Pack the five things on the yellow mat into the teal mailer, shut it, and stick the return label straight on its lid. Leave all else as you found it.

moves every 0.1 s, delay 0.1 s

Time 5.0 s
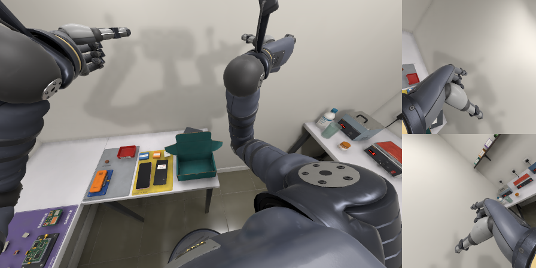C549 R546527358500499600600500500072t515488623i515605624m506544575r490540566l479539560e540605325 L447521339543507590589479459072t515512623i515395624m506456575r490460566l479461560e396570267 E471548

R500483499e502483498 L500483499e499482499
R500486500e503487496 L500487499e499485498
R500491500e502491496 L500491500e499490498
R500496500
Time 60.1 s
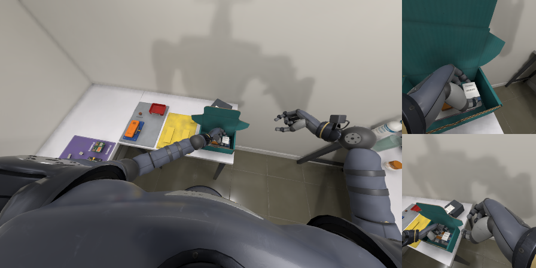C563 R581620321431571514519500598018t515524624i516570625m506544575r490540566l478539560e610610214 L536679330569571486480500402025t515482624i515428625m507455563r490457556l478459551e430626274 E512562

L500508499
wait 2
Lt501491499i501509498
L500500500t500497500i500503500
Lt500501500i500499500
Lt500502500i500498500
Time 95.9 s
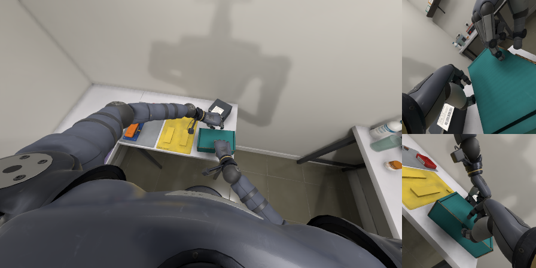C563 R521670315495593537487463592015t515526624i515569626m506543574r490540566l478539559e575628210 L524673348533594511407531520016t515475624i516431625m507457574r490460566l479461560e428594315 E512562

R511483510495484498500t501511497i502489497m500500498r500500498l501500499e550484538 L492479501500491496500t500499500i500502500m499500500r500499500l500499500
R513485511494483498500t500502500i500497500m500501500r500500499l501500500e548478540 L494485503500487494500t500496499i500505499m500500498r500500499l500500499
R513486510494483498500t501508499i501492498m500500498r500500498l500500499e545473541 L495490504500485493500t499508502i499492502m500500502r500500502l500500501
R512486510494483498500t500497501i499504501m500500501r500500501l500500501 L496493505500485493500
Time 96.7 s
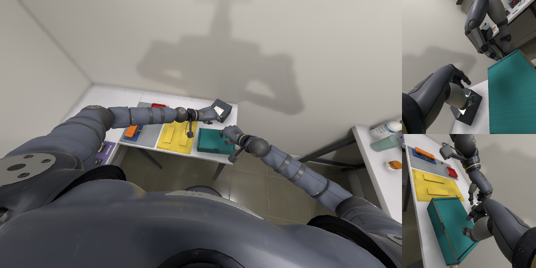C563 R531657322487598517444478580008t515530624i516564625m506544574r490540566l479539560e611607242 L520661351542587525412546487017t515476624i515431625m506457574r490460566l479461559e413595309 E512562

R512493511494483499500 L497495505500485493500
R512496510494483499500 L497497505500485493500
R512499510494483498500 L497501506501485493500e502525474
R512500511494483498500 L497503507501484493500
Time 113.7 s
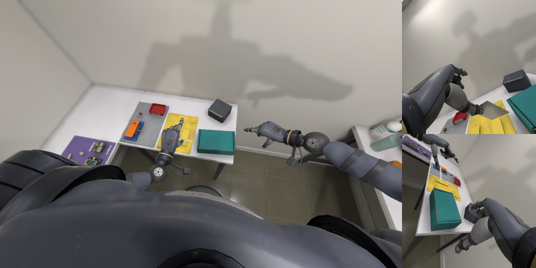C563 R565642316478595522428469562072t515488623i515605623m506544574r490540566l479539560e633574232 L476642325522564574490577437064t519505624i515395624m507456574r490459566l479461560e392611241 E512562

R503499500501501501500 Lt499503499
hold
Lt500501500
hold
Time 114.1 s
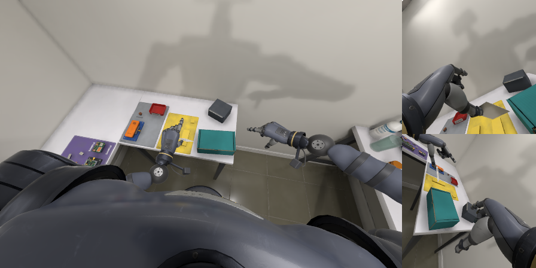C563 R567641315477594524429467563072t515488623i515605623m506544574r490540566l479539560e634573228 L477642325522564574490577437067t518508623i515395624m507456574r490459566l479461560e392611241 E512562

hold
hold
L500500499
hold
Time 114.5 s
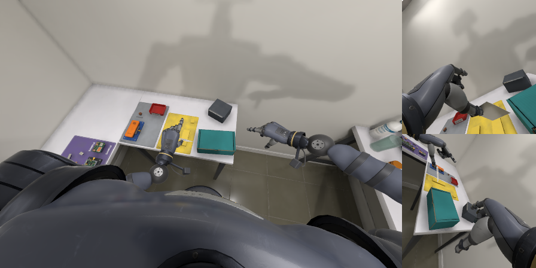C563 R567641315477594524429467563072t515488623i515605623m506544574r490540566l479539560e634573228 L476642325521564574490577437066t518507623i515395624m507456574r490459566l479461560e392611241 E512562

hold
Lt499501499
hold
Lt499500500
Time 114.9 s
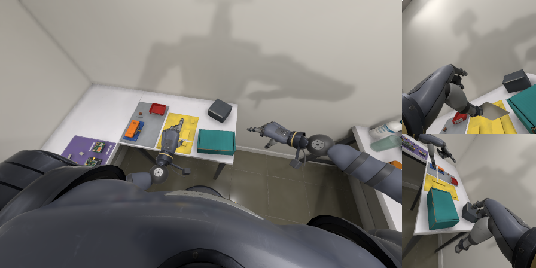C563 R566641315477594524429467563072t515488623i515605623m506544574r490540566l479539560e634573228 L477642324522564574490577437066t518508623i515395624m507456574r490459566l479461560e392611241 E512562

Lt502500501
Lt501499501
hold
hold
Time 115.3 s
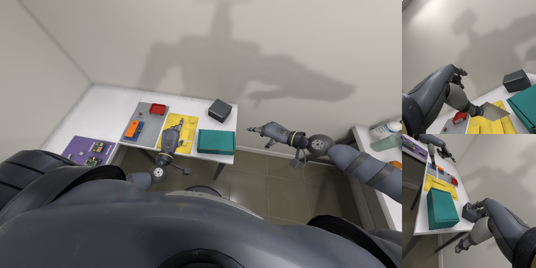C563 R566641315477594524429467563072t515488623i515605623m506544574r490540566l479539560e634573228 L477642324522564574490577437066t519507624i515395624m507456574r490459566l479461560e392611241 E512562

Lt500500499
Lt499501499
hold
Lt501500500
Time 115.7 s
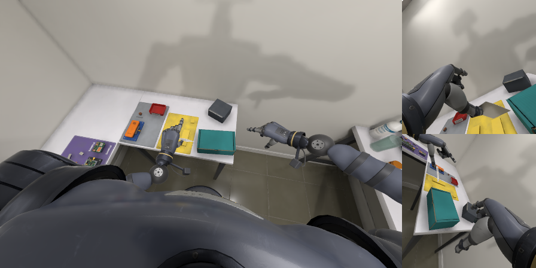C563 R566641315477594524429467563072t515488623i515605623m506544574r490540566l479539560e634573228 L477642324522564574490577437066t518507623i515395624m507456574r490459566l479461560e392611241 E512562

Lt501500500
hold
hold
hold
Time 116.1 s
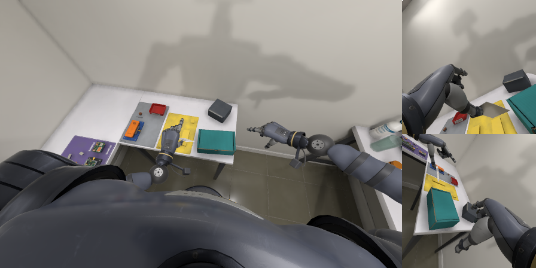C563 R566641315477594524429467563072t515488623i515605623m506544574r490540566l479539560e634573228 L477642324522564574490577437066t519507623i515395624m507456574r490459566l479461560e392611241 E512562

hold
Lt499500500
hold
hold
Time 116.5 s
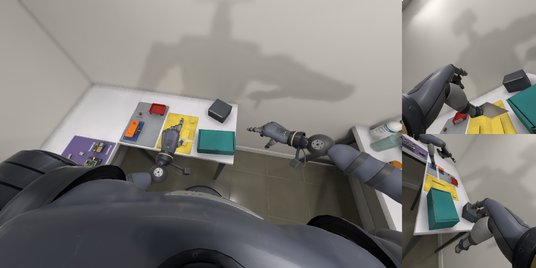C563 R566641315477594524429467563072t515488623i515605623m506544574r490540566l479539560e634573228 L477642324522564574490577437066t518507623i515395624m507456574r490459566l479461560e392611241 E512562

hold
hold
Lt499500500
hold
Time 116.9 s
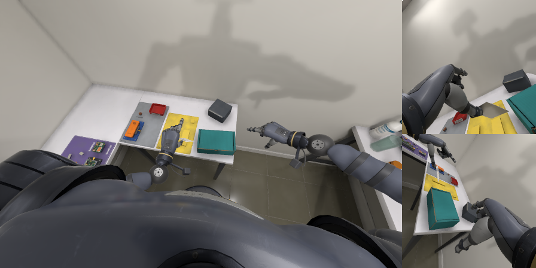C563 R566641315477594524429467563072t515488623i515605623m506544574r490540566l479539560e634573228 L477642324522564574490577437066t518507623i515395624m507456574r490459566l479461560e392611241 E512562

hold
hold
hold
hold
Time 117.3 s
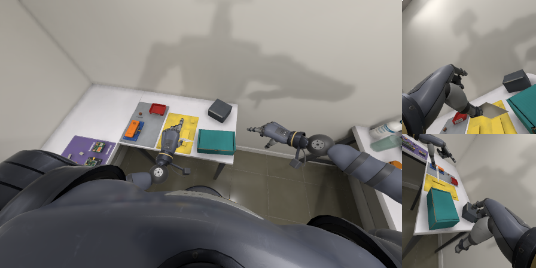C563 R566641315477594524429467563072t515488623i515605623m506544574r490540566l479539560e634573228 L477642324522564574490577437066t517507623i515395624m507456574r490459566l479461560e392611241 E512562

hold
hold
hold
hold
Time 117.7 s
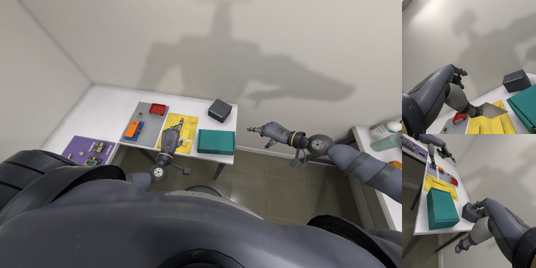C563 R566641315477594524429467563072t515488623i515605623m506544574r490540566l479539560e634573228 L477642324522564574490577437066t517507623i515395624m507456574r490459566l479461560e392611241 E512562

hold
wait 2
Lt499500500
hold
hold
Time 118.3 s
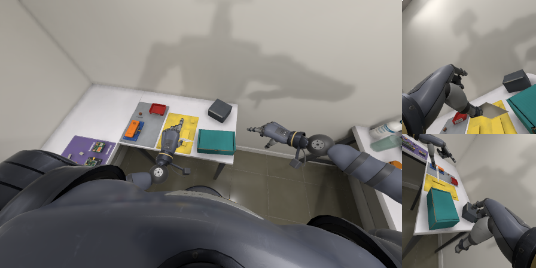C563 R566641315477594524429467563072t515488623i515605623m506544574r490540566l479539560e634573228 L477642324522564574490577437066t517507623i515395624m507456574r490459566l479461560e392611241 E512562

hold
hold
hold
hold
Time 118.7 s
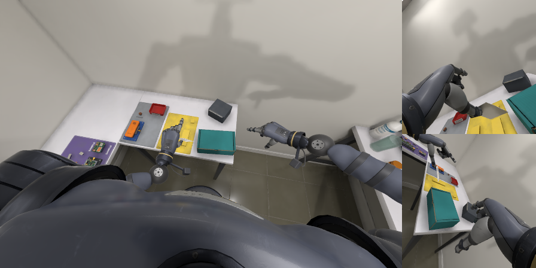C563 R566641315477594524429467563072t515488623i515605623m506544574r490540566l479539560e634573228 L477642324522564574490577437066t516507623i515395624m507456574r490459566l479461560e392611241 E512562

hold
hold
hold
hold
hold
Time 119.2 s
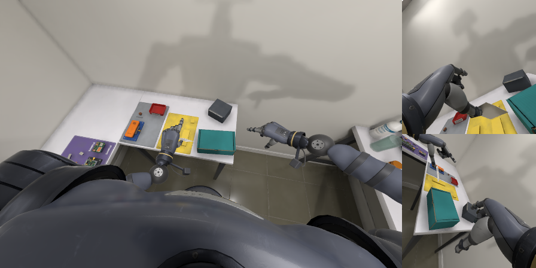C563 R566641315477594524429467563072t515488623i515605623m506544574r490540566l479539560e634573228 L477642324522564574490577437066t516507623i515395624m507456574r490459566l479461560e392611241 E512562

hold
hold
Lt501500500
hold
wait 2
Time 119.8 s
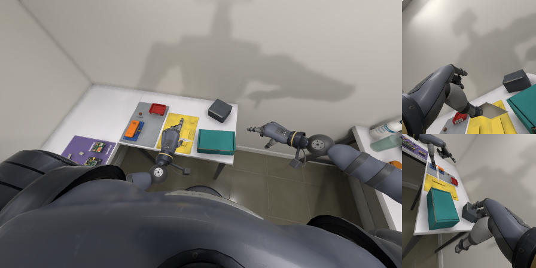C563 R566641315477594524429467563072t515488623i515605623m506544574r490540566l479539560e634573228 L477642324522564574490577437066t517507623i515395624m507456574r490459566l479461560e392611241 E512562

hold
hold
hold
hold
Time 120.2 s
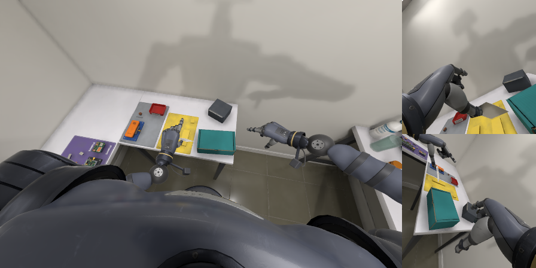C563 R566641315477594524429467563072t515488623i515605623m506544574r490540566l479539560e634573228 L477642324522564574490577437066t517507623i515395624m507456574r490459566l479461560e392611241 E512562

hold
hold
hold
hold
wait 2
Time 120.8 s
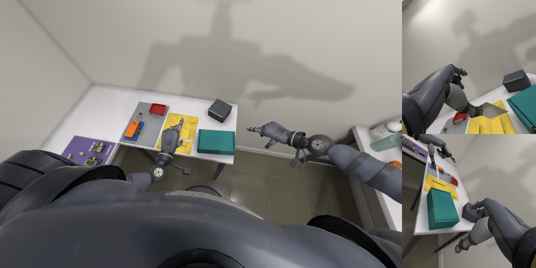C563 R566641315477594524429467563072t515488623i515605623m506544574r490540566l479539560e634573228 L477642324522564574490577437066t517507623i515395624m507456574r490459566l479461560e392611241 E512562

hold
hold
Lt499500500
hold
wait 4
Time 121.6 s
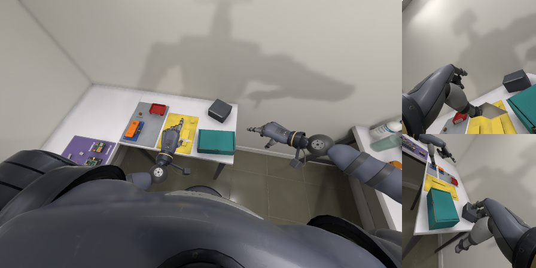C563 R566641315477594524429467563072t515488623i515605623m506544574r490540566l479539560e634573228 L477642324522564574490577437066t516507623i515395624m507456574r490459566l479461560e392611241 E512562

hold
R499501502499499499500t500504501i500490502 L505500500500499500500t499492503i500504501
R497502503499498499500t500511501i500482502 L511500499501498500500t499482502i500512501
R495503505498497499500i500483501 L514501499501497499500t499485501i500512501
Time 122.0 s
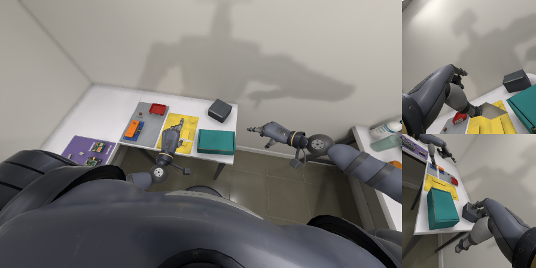C563 R566641315478595523429468562070t515489623i515603624m506544574r490540566l479539560e634573229 L477642324521564574490577437064t516506624i515397625m507456574r490459566l479461560e393612241 E512562

R495504506497495498500t500513500i500488500 L515501499501497499500t500493499i500509499
R494505506497494498500t500512500i500488500 L515502499501496500500t500495499i500509499
R493505507497494498500t500513500i500488500 L516501499501496500500t500490500i500511500
R492505507497495498500t500513500i500488500 L516501499501497499500t500489500i500513500
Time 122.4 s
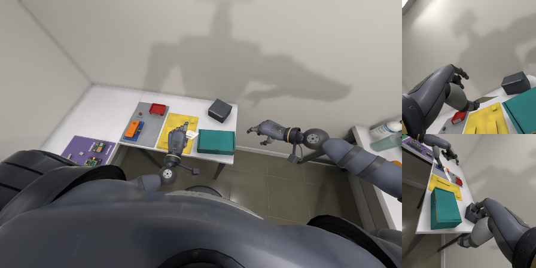C563 R564643317478596518424472558044t515504624i515583625m506544574r490540566l479539560e633576234 L484642324518562576494578438042t515491625i515412625m507456574r490459566l479461560e401617238 E512562

R493505508497495498500t500511500i500488500 L515501499502497499500t500491500i500512500
R493506508497494498500t500510500i500490500 L515501499502497499500t500492500i500512500
R493506507497494498500t500509500i500495500 L516502499501497499500t500491500i500512500
R493505507497494498500t500510500i500497500 L516501499501497499500t500490500i500510500
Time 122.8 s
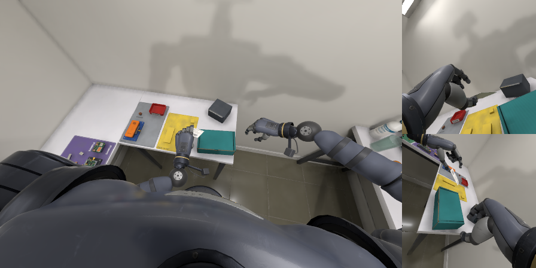C563 R561646321480597511418477553022t515519624i515568626m506543574r490540566l479539560e630580240 L490642324515560579498580439022t515479625i515427625m507456574r490459566l479461560e410622237 E512562

R492505507496494498500t500501500i500495499 L516501499501496500500t500499499i500502499l500500499
R492505507496494497500t501510497i502485496m500500498r500500498l500500498 L515501499501496500500t501492497i502508497m500500498r500500498l500500498
R493505507497494497500t500502500i500499500m499500500r499500500l500499500 L516501499501497499500t502484494i503516494m500500497r500500497l501500497
R493506507497495498500t501509498i501495498m500500499r500500499l500500499 L515502499501497499500t502478492i503520492m500500497r500500497
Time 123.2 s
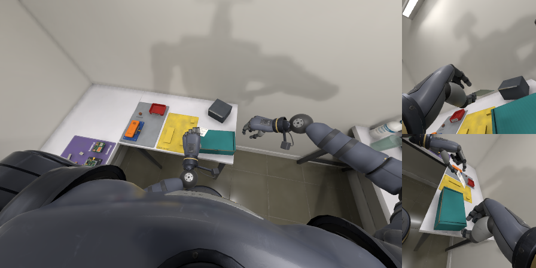C563 R558648323482598504413483546010t515526624i516560624m506543574r490540566l479539559e627582248 L497643323511559580502580441010t515471624i516437624m507456574r490459566l478461559e419626236 E512562

R492505508497495498500t499498501i498508502m500500501r500500501l500500501 L515502499501497499500t502482493i503516493m500500497r500500497l501499497
R492505508497494498500t499499501 L516502499502497499500t501487495i502512495m500500497r500500497
R493505507497494498500i499506502m500500501 L516503499501497499500t500490497i501510497m500500497r500500497l500500498
R493506507497494498500 L515504500501497500500t500491497m500500497r500500497l500500498
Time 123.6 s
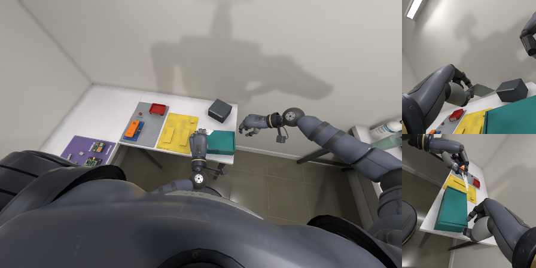C563 R554651327485599498409487539008t515530624i515562625m506544574r490540566l478539559e623585255 L504644323508557582506582443000t517459620i519448621m507456569r490459562l479460555e428628236 E512562

R492505507497494498500 L515504500501497500500t500492497i500509497m500500497l500500498
R492505507497494497500e489500519 L515505500501497499500t500495499i500505499m500500497r500499497l500499498
R493505507497494497500e489499519 L514506500501497499500t500499500i500502500m500500497l500499498
R493505508496494498500 L514506500501497499500t500501501i500499501r500499498
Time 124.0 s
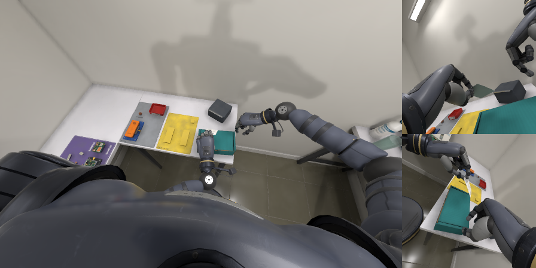C563 R551653329489599492405492531010t515529624i515564626m506544574r490540566l478539560e618586263 L511646323504556583509583444000t516459621i517449622m507456566r490459559l479460553e437630236 E512562

R492505508497495498500 L514507500501497499500t500503501i500497501m500499499r500499499l500499499
R492505507497495498500 L514507500501497500500t500504501i499496501m500499501r499499500l500500501
R494505505497495498500 L514507500501497500500t499504501i499495501m500500502r500500502l501501502
R495504504498496498500 L512505500t499508502i498492502m499501510r500502509l501502507e514501509
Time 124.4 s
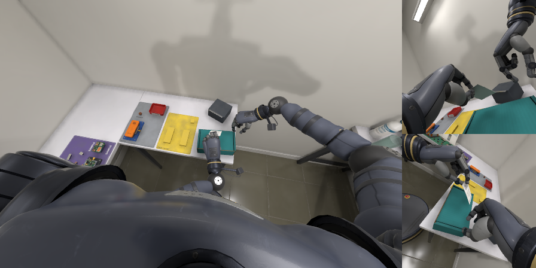C563 R548655332493599486403497523010t515529624i515564626m506544574r490540566l478539560e612587271 L517648323501554584512583446000t516462622i517446623m507455564r490458557l478459552e446631238 E512562

R496502503499497499500 L509504500500499499500t499507502e509501511
R498501502 L505503500500499499500t499506502l500501505e505500509
L502502500500499500500t500504501e502500507
Lt500502501e500501505
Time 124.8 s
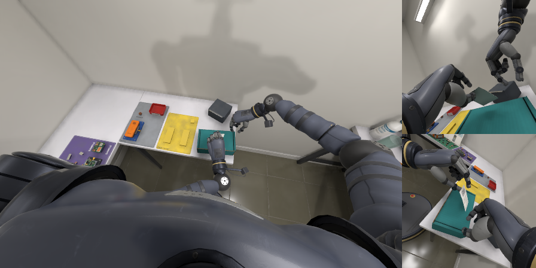C563 R547657334495599484402498519010t515529624i515564626m506544574r490540566l478539560e608587274 L521650323499553585515584447008t515470625i515438625m506457574r490460565l479461559e450631241 E512562

L500500500
Lt500499500
Lt501498499
Lt501497499
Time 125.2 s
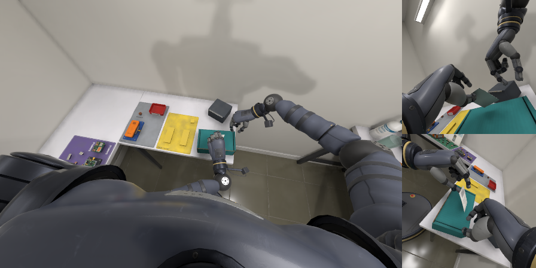C563 R547657334495599484402498519010t515529624i515564626m506544574r490540566l478539560e608587274 L521650323498553585515584447010t514472625i515438625m506456574r490460566l479461559e450631243 E512562

hold
Lt500498500
hold
hold
